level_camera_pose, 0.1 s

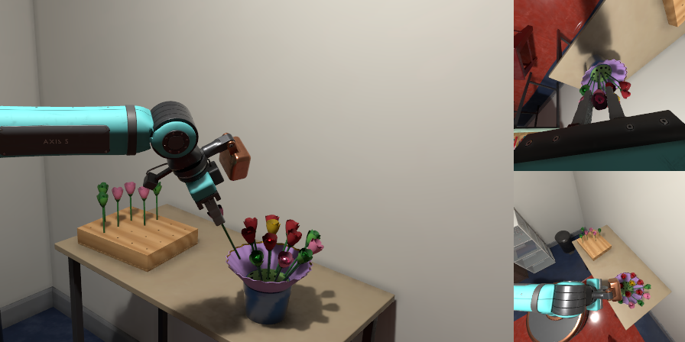R -58 445 1029, 36 87 35, -35 -22 91, 24. Base. Camera 735, 2 32 95, 100 -6 0
R486611507536587535465478591024 B500500500

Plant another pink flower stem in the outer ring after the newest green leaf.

R491620508537586535465478591022
